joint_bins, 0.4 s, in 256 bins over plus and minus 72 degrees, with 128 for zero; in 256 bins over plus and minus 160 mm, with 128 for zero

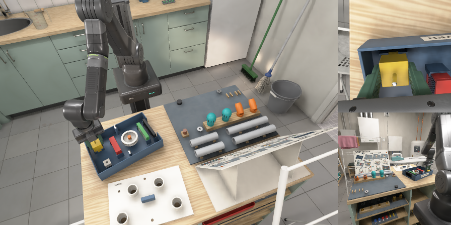R joints 26 43 85 0 51 -39, 491 -285 47, 0 0 -100, -23 97 0, 39. Torso joints 467. Base. Camera 1084 -108 800, -64 19 -74, 33 94 -5

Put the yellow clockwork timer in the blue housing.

128 128 128 128 128 128 126 128 128 128 128
